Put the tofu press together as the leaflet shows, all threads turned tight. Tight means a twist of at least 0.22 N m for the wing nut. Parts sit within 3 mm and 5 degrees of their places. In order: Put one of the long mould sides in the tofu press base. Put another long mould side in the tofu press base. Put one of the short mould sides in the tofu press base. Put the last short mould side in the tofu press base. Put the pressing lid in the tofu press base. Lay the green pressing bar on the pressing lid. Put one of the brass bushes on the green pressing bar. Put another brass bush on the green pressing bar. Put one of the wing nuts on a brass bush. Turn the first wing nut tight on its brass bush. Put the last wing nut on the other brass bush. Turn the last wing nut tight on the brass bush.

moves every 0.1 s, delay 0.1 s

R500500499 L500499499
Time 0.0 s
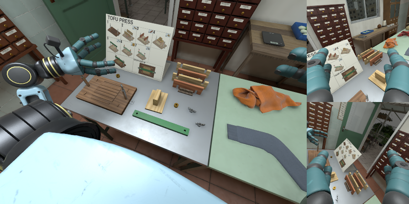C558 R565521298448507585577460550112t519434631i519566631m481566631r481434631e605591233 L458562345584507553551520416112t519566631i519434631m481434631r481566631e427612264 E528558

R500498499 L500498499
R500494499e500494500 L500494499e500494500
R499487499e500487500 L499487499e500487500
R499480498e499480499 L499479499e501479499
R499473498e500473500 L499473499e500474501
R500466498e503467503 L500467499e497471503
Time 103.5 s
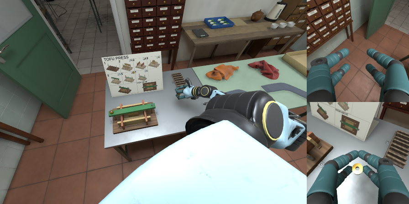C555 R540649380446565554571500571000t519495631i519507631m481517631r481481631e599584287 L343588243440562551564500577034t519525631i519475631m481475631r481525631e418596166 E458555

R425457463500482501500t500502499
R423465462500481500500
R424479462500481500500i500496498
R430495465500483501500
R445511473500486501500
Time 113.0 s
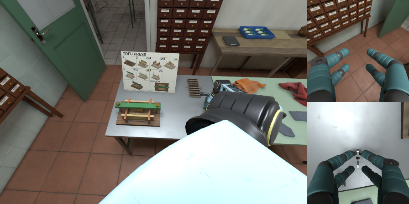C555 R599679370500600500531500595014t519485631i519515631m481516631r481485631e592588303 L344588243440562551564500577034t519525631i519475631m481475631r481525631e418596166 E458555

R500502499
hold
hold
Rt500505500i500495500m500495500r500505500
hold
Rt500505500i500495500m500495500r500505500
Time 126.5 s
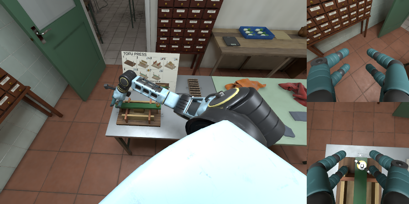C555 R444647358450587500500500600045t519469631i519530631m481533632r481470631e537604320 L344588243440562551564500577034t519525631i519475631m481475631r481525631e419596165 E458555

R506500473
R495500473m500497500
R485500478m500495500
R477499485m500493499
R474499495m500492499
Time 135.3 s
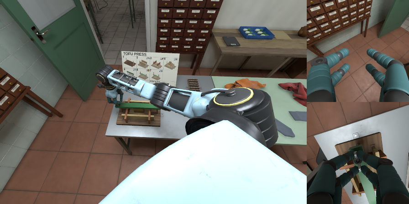C555 R445649361500600500535500594000t518488632i519504630m481513632r481496629e512592325 L344588243440562551564500577034t519525631i519475631m481475631r481525631e418596166 E458555

R501500500500495500500t501516493i500491495m500479490r500507496
hold
hold
hold
hold
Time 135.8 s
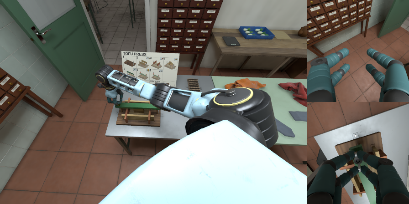C555 R444649361500600500533500594000t518489632i519505630m481512632r481496629e512592324 L344588243440562551564500577034t519525631i519475631m481475631r481525631e418596166 E458555

R502499501t501508497i500494498m500488496r500504498
Rt500501500i500499500m500499500r500501500
R502498501t500498500i500502500m500502500r500498500
R501497500t500496500i500504500m500504500r500496500
R501491500t500495499i500508500m500505499r500493500
R502484500t501496499r500492501
R502478500t501499499i500506501m500500499
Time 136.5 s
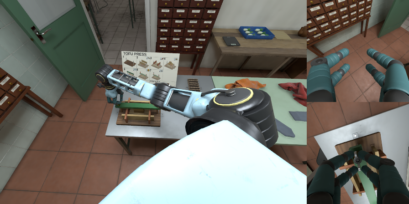C555 R445648361500600500533500594008t518485632i519509630m481516632r481491630e512592324 L344588243440562551564500577034t519525631i519475631m481475631r481525631e419596166 E458555

R502477499
R501482499t500502500
Rt500501500
Ri500501500r500499500
hold
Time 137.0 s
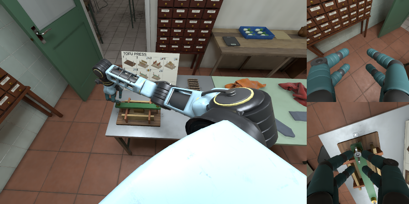C555 R445641361500600500533500594014t519484631i519515631m481516631r481486631e513591326 L344588243440562551564500577034t519525631i519475631m481475631r481525631e419596166 E458555

R502499500
hold
B497498495
B488494482
B475489464
B464485448
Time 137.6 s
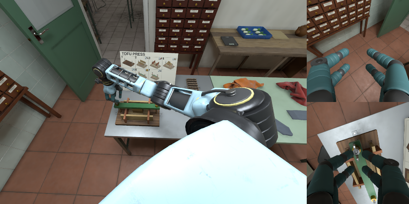C555 R446641361501600500533500594015t519484631i519515631m481516631r481485631e515591325 L345589243440562551564499577034t519525631i519475631m481475631r481525631e421596165 E458555

B458482440
B458482439
B463484446
B472488459
B485493478
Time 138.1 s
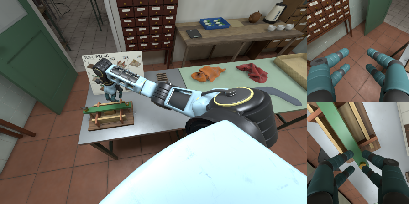C555 R444640361499600500533500594015t519484631i519515631m481516631r481485631e510591325 L343587242439561551564500577034t519525631i519475631m481475631r481525631e416596165 E458555

hold
hold
hold
hold
hold
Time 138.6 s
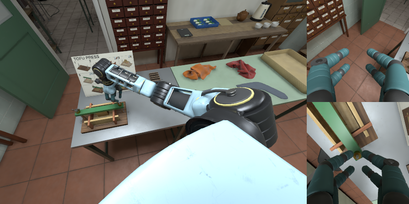C555 R445641361500600500533500594015t519484631i519515631m481516631r481485631e514591325 L344589243440562550564500577034t519525631i519475631m481475631r481525631e419596165 E458555

hold
hold
hold
hold
hold
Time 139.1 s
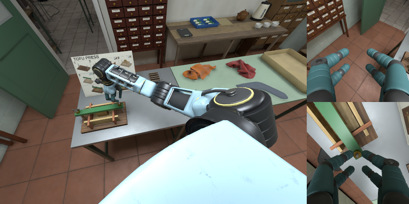C555 R445641361500600500533500594015t519484631i519515631m481516631r481485631e512591326 L344588243440562551564500577034t519525631i519475631m481475631r481525631e418596166 E458555

hold
R505499500
R515499502
R528498506500499500500
R550499510500496500500
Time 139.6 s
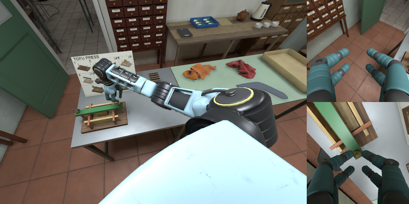C555 R446641361500600500533500594015t519484631i519515631m481516631r481485631e514591326 L344588243440562551564500577034t519525631i519475631m481475631r481525631e419596166 E458555

R569499514500493500500
R583501516500490500500
R591503518500487500500
R594506518500485499500
R594508519500482499500
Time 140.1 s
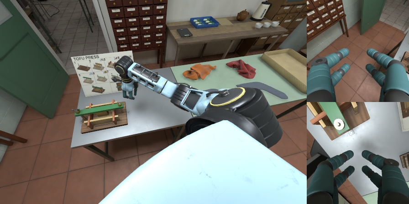C555 R467641366499600500526500597015t519484631i519515631m481516631r481485631e537597328 L344588243440562551564500577034t519525631i519475631m481475631r481525631e419596165 E458555

R594510519499481499500
R593513518499479499500e574477494
R593517518500478499500
R591520518500477499500
R589525518500477499500
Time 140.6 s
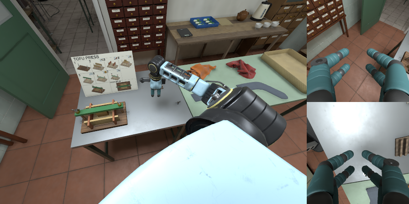C555 R508646374499600500498500600015t519484631i519515631m481516631r481485631e568592326 L344588243440562551564500577034t519525631i519475631m481475631r481525631e418596165 E458555

R586531517500477499500
R579541516500478500500
R569548513501481500500
R549549509501486500500
R530543505501491499500
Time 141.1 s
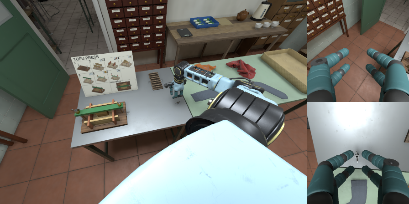C555 R541660381499600499468500595015t519484631i519515631m481516631r481485631e584584321 L344588243440562551564500577034t519525631i519475631m481475631r481525631e418596166 E458555

R514530502
hold
hold
hold
hold
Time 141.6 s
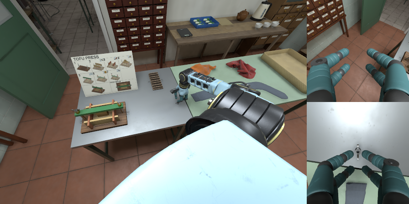C555 R549671382500600500460500592015t519484631i519515631m481516631r481485631e582587320 L344588243440562551564500577034t519525631i519475631m481475631r481525631e418596165 E458555

hold
hold
hold
R499499499
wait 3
R500510498
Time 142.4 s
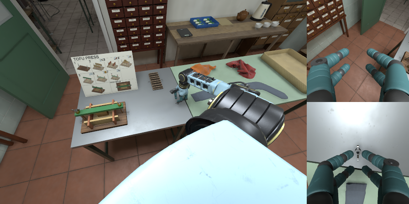C555 R548672382500600500460500592015t519484631i519515631m481516631r481485631e582587320 L344588243440562551564500577034t519525631i519475631m481475631r481525631e418596166 E458555

R499520498500501500500
R499528499
R499529499
R500521500
hold
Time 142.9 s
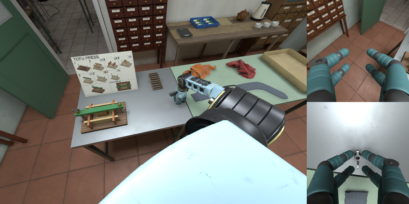C555 R548680382500600500461500592015t519484631i519515631m481516631r481485631e578591320 L344588243440562551564500577034t519525631i519475631m481475631r481525631e418596166 E458555

hold
R501501499
hold
hold
Rt500505500i500495500m500495500r500504500
R500499499
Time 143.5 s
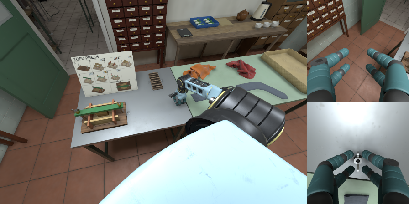C555 R548682382500600500461500592015t519484631i519515631m481516631r481485631e576592320 L344588243440562551564500577034t519525631i519475631m481475631r481525631e418596166 E458555

Rt500505500i500495500m500495500r500504500
Rt500505500i500495500m500495500r500504500
Rt500505500i500495500m500495500r500504500
Rt500506500i500495500m500495500r500504500
Rt500502499i500498499m500498499r500501500
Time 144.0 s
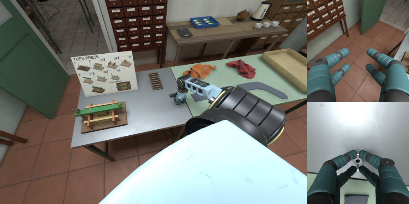C555 R548682382500600500461500592002t519491632i519510632m481509632r481490631e576592320 L344588243440562551564500577034t519525631i519475631m481475631r481525631e418596166 E458555

Rt500505497i500491496m500493497r500507497
Rt500509495i500485492m500487493r500513494
Rt500511495i500482491m500484492r500516492
R500493499t500511495
R498481499
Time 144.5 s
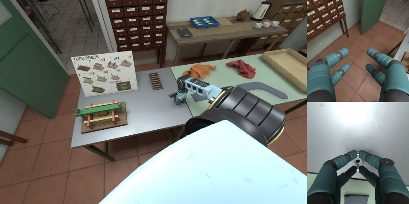C555 R548682382500600500461500592000t519492631i519508631m481508631r481492631e576592320 L344588243440562551564500577034t519525631i519475631m481475631r481525631e418596165 E458555

R490466497500496500500r500514493
R475451493500491500500
R458443489500485500500
R443441486500480500500
R433445483500476500500
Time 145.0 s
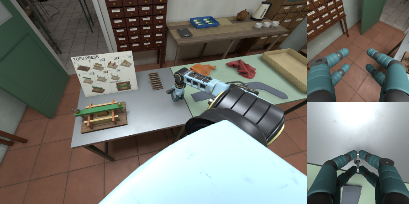C555 R539666380500600501452500588000t519493631i519508631m481508631r481492630e581587320 L344588243440562551564500577034t519525631i519475631m481475631r481525631e418596166 E458555

R426450482499474500500
R422454481499472501500
R420458481499471501500
R418461480500470501500
R417465480500470500500
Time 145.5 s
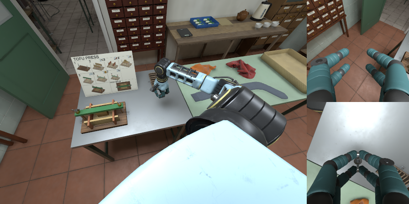C555 R509648373500600500423500564000t519493631i519508631m481508631r481492630e573588327 L344588243440562550564500577034t519525631i519475631m481475631r481525631e418596166 E458555

R415468480500470500500
R414472480500469500500
R413477480500469501500
R412482479500468501500
R415491480500470501500
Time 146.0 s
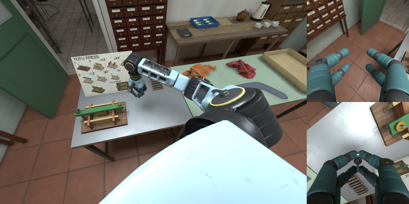C555 R479637367501600500405501531000t519493631i519508631m481508631r481492630e547591333 L344588243440562550564500577034t519525631i519475631m481475631r481525631e418596165 E458555

R421503481500472501500
R437516484501477501500
R459526489501484501500
R479527494
hold
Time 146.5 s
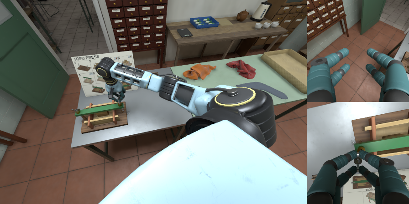C555 R449640360501600500400501494000t519493631i519508631m481508631r481492630e521588332 L344588243440562551564500577034t519525631i519475631m481475631r481525631e419596166 E458555

R500510499
R502504500
hold
hold
hold
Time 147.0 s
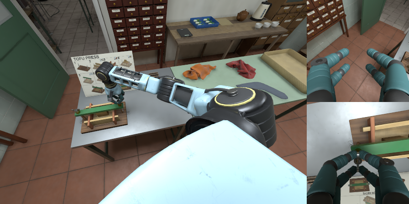C555 R447644359500600500400500492000t519493631i519508631m481508631r481492630e518589331 L344588243440562551564500577034t519525631i519475631m481475631r481525631e419596165 E458555

R501501499
R501502499
R501504499
R501506499
R501507499
